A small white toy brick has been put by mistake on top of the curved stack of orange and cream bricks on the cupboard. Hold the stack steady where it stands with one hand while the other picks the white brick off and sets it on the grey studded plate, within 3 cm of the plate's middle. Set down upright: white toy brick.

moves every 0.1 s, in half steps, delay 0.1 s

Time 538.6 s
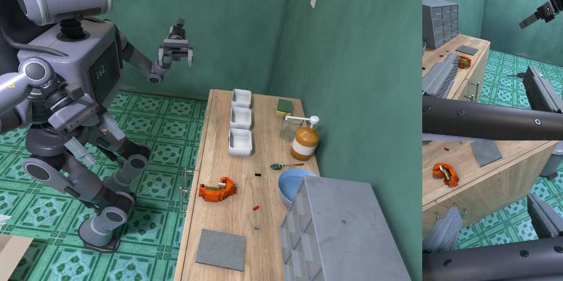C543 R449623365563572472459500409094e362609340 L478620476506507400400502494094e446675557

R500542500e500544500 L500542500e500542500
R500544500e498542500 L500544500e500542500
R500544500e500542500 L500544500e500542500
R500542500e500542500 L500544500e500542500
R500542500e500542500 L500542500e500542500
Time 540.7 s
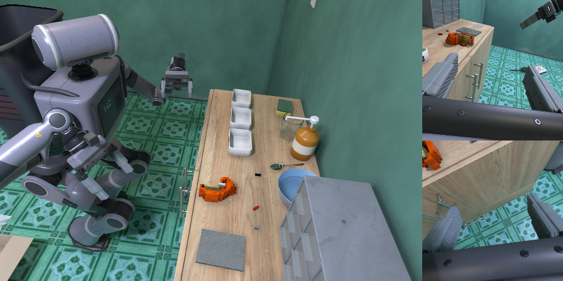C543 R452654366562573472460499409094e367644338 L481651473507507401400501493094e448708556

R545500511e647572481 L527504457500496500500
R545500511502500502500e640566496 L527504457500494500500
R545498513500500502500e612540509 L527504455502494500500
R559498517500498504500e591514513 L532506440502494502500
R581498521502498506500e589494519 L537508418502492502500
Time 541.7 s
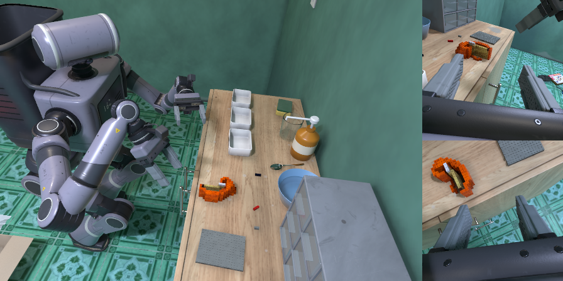C543 R488653375555580476461499408064e423654342 L497654436521510403402501479080e458703531

R591494525504500502500e538448530 L512508399504490500500e499488410
R593500523502498504500e550468539 L508510396504490502500
R593500525502498504500e555478547 L510510400502490502500e498474432
R591510525504498506500 L512516399502488500500e509462448
R585520523506498506500 L518522403502486500500e514452459
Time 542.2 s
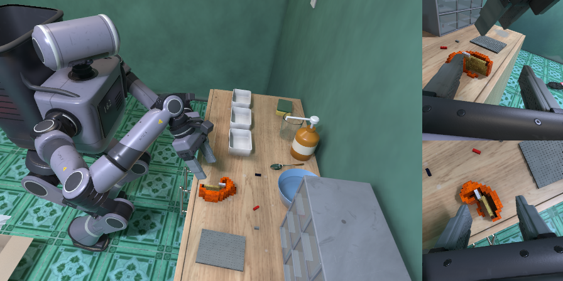C543 R513652382551583478462499408064e437643352 L500657408529512405404500470080e459697511

R561532516506498506500 L519526423502486500500e512456467
R532542506504498506500 L517530447502488502500e505472476
R512532501 L512522473e501488486
R504514498 L505508490500498500500e500496496
R500502500
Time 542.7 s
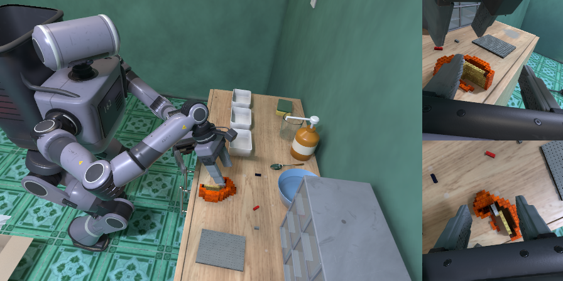C543 R524660385546587481463499407064e445644360 L504663393538514408408500462080e461688503

hold
R500500500502500500464 L502502500500500500460
L502504496500500500460
L504506492500500500460e506490502
L507510486500502500460e510482501
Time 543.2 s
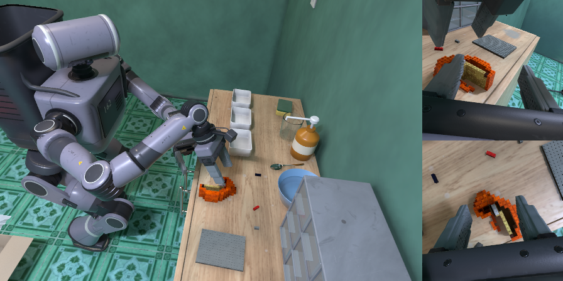C543 R524660385546587482463500407053e445644360 L504664392538514408408500462062e461688503

L511514485500502500460e508482498
L509518481500502500460e502486492
L509518481e503486490
L507516482e504484492
L507512486e504486494
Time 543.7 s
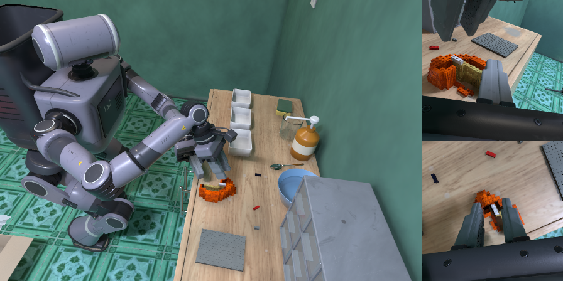C543 R524660385546587482463500407028e445644360 L507668387537514408407500463000e463684502

L505510488e504486496
L502508492e504488498
L502506494e504490500
L504506494e504488498
Le502492500
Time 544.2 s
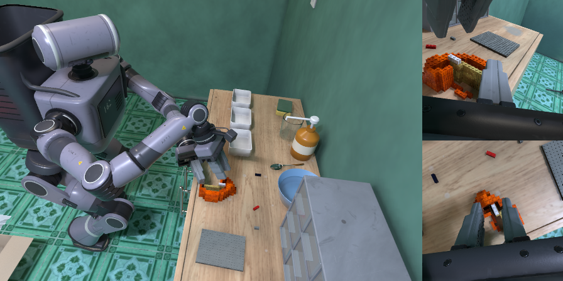C543 R524660385546587482463500407028e445644360 L507670385536514408407500463000e464680501

hold
hold
L500502500
L500504500
hold
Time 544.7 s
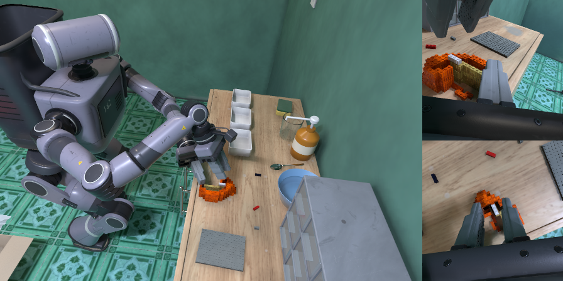C543 R524660385546587482463500407028e445644360 L508670384536514408407500463000e464679501

hold
R504516498
R506534496500498500500
R508544494
R506542496
R504532498
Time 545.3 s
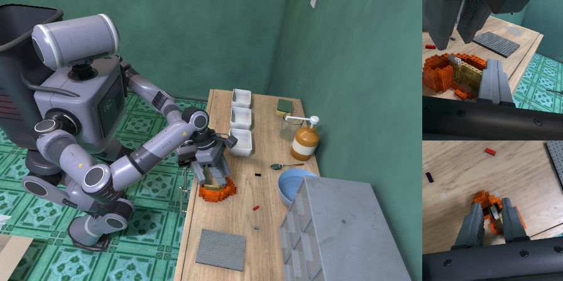C543 R525666384546587482464500407028e444647359 L508670384536514408407500463000e464679501

R504522500
R502512500
hold
hold
R500500500500500500478
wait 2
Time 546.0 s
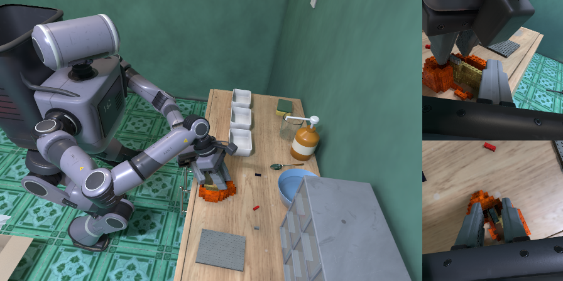C543 R526671384546587482464500407028e444649358 L508670384536514408407500463000e464679501

hold
hold
hold
R500500498
R500488498500500500497
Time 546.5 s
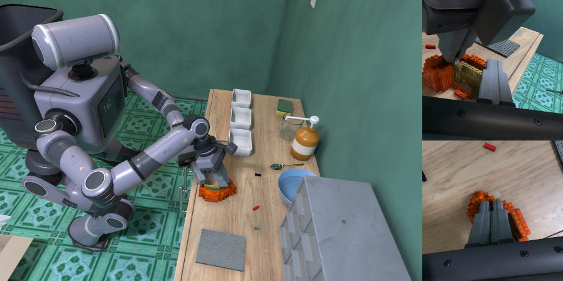C543 R526670384547587482464500407006e444649358 L507670384536514408407500463000e464679501

R502474500500500500505
R502460502
R500456500
R500470500
hold
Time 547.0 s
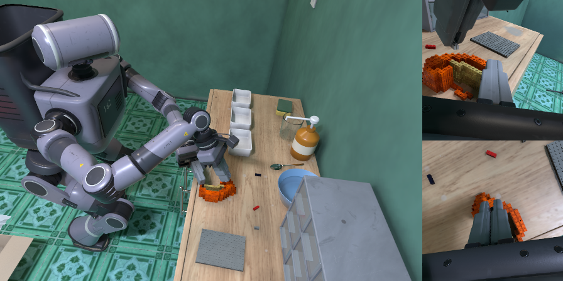C543 R526663384546587482464500407006e445646360 L508670384536514408407500463000e464679501

hold
hold
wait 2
R499502478500502500500
R499504454
R498508428500504500500
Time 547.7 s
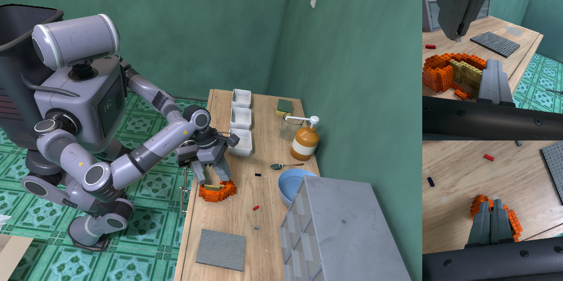C543 R526662381546587481463500407006e445645359 L508670384536514408407500463000e464679501

R499510414500506500500
R500510404500506500500
R498510402500506500500
R498512402500506500500
R498514404
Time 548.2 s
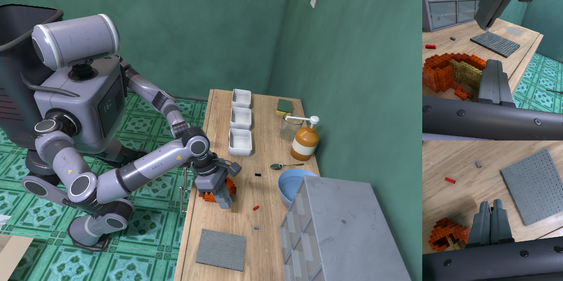C543 R525664357545587479459500409006e438648353 L508670384536514408407500463000e464679501

R498520406500506500500
R497528412500508500500
R499536444
R499540476
R500526496
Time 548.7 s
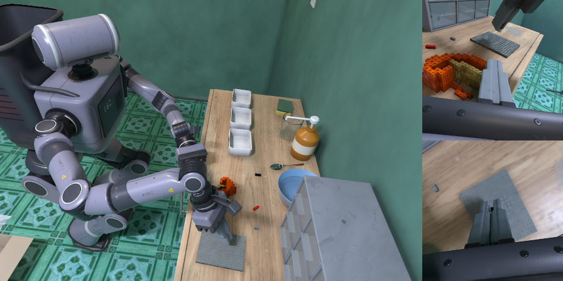C543 R525672337544587478454500411006e434650349 L508670384536514408407500463000e464679501

hold
hold
hold
R500516500e492498496
R500530500e490504493
R500528500e496510496
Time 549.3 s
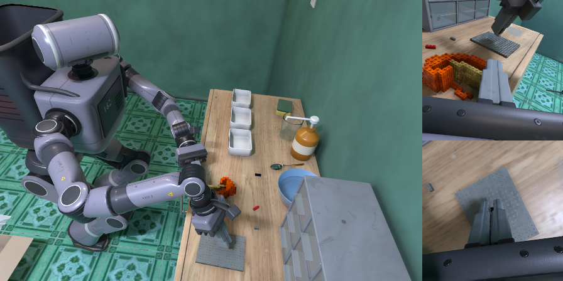C543 R525675337544587477454500411006e433652348 L508670384536514408407500463000e464679501

R500518502
R500510500
hold
hold
R500504500500500500522
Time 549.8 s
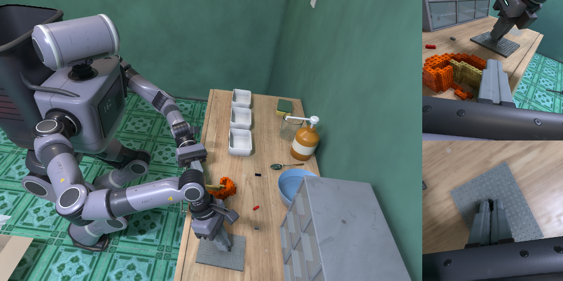C543 R525679337545587477455500411006e432653347 L507670384536514408407500463000e464680501

hold
hold
hold
hold
hold
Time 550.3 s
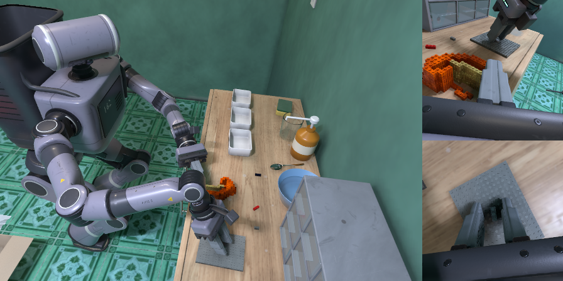C543 R525679337545587477455500411028e432653347 L508670384536514408407500463000e464680501

R500492498
R500474500
R494448504 L500496502
R483422509 L498482508
R477414513 L491464523500500500540
R475424515 L481456547500500500540
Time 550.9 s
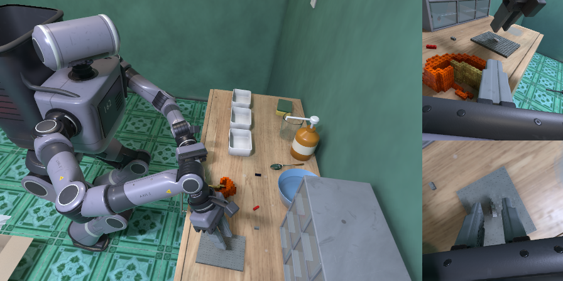C543 R523669337545587478455500411028e432650347 L507669385536514408407500463000e465679501

R483454509 L476458563500500500540
R492480504 L474460569500500500538
L474464561e515504551
R500500500500502500500 L481472547
L488482527
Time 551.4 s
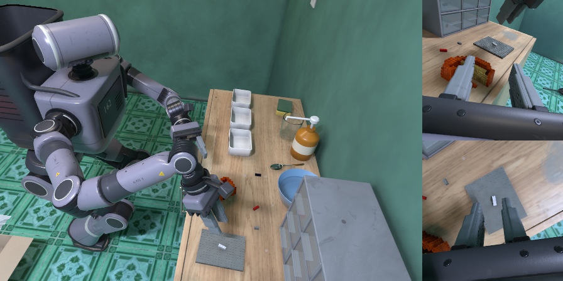C543 R519658340545587478455500411028e432646348 L501658400537514408407500463050e469682514

L495492512
hold
hold
hold
hold
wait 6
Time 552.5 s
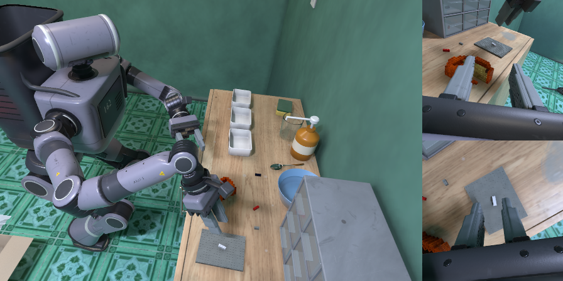C543 R519658339545587477454500411028e432645348 L500656404536514408407500463050e469682517

hold
hold
hold
hold
hold
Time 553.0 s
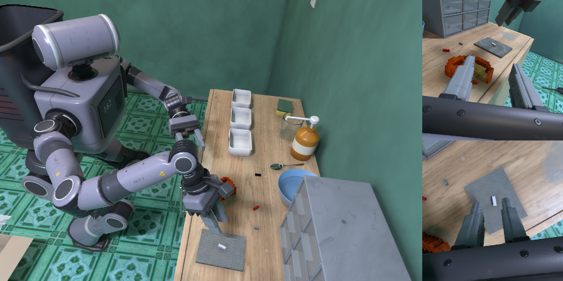C543 R519658339545587477454500411028e432645348 L500656404536514408407500463050e469682517

done
